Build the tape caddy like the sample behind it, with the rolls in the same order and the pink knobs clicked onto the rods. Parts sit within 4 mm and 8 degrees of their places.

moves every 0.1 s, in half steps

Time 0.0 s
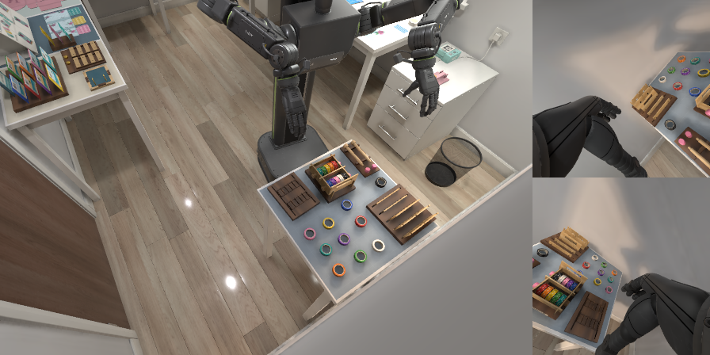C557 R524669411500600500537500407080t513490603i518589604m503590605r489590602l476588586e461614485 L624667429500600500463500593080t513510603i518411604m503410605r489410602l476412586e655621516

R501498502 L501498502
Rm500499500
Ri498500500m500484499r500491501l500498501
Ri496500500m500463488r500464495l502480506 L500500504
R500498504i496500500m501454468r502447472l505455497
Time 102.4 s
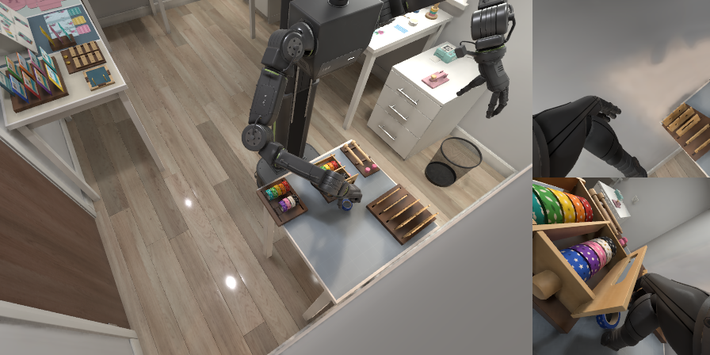C557 R578740375513597477586500550038t513505605i513574606m505537562r492533555l482533550e493691413 L645638399500600500447500585080t513510603i518411604m503410605r489410602l476412586e661592490

R499528503t500511500i500489500
R499516503t500510500i500490500
Rt500503499i500496499
Rt501508499i501492499m500500498r500500498l500501498
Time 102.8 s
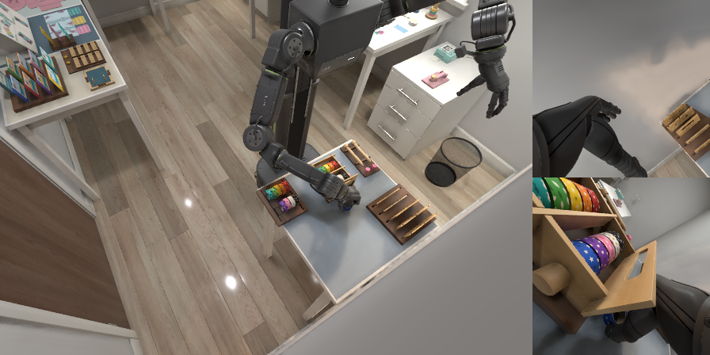C557 R578744375513597478586500550024t512514605i512565606m505537562r492533555l482533550e494692414 L645638399500600500447500585080t513510603i518411604m503410605r489410602l476412586e661592490

Rt502514497i502487497m500500497l501500498
R501496502502500499500r500500497l501500498
R504478503506502499500t501516497i501485497m500500497l501500498
R507456505515506499500r500500498l500500498
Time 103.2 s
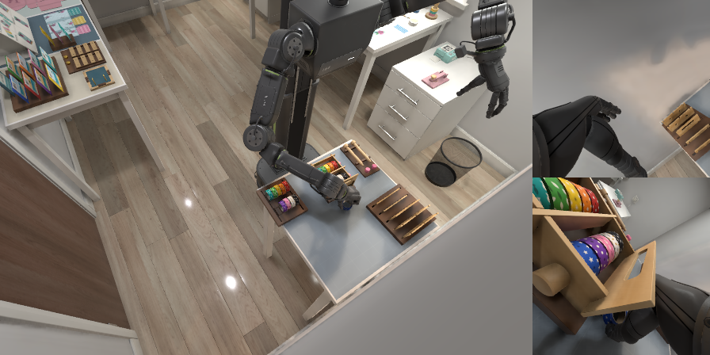C557 R578743375513597479586499550023t513515604i513564605m505537559r492533553l483533547e494692413 L645638399500600500447500585080t513510603i518411604m503410605r489410602l476412586e661592490

R516430514533514498500m500500497r500500498l500500498
R525416523550522496500i502485497r500500498l500500498
R534406530563528494500
R537404532567530494500m500500498r500500498l500501498e519480472
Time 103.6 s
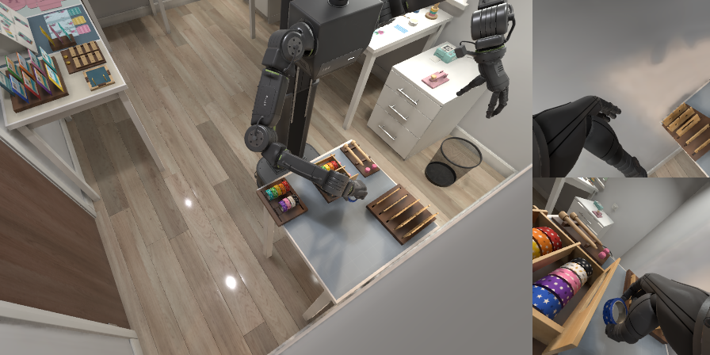C557 R582731379514599501591487539023t513515604i512564605m505537556r492533550l482533545e496690411 L645638399500600500447500585080t513510603i518411604m503410605r489410602l476412586e661592490

R541406535567530494500e516478474
R539408536568530496500
R539410536570532495500m500501498r500501499l500501499
R539412536567530494500
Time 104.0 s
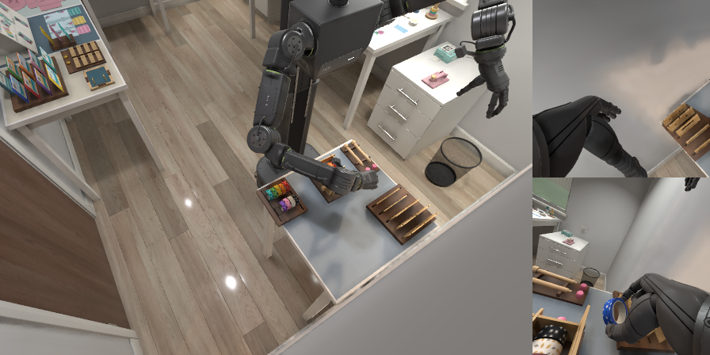C557 R589715385520591536596474513023t513515604i512564605m505537554r492533549l482534543e499687407 L645638399500600500447500585080t513510603i518411604m503410605r489410602l476412586e661592491

R533426532556526495500
R526442527541518497500
R514464518523510497500r499501499
hold
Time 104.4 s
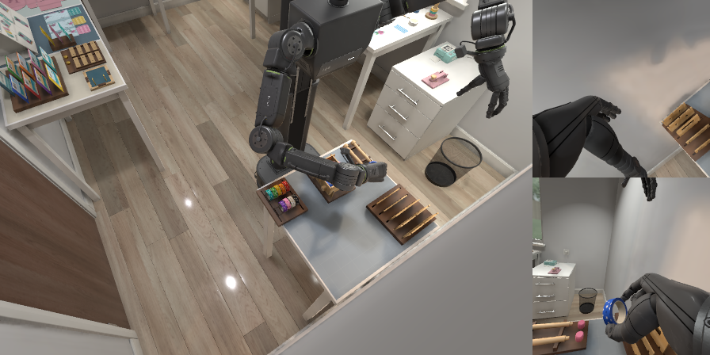C557 R594704391527578556595471494023t513515604i512564605m505538553r492534548l482535543e500688408 L645638399500600500447500585080t513510603i518411604m503410605r489410602l476412586e661592491

R502494504504502498500
hold
hold
hold
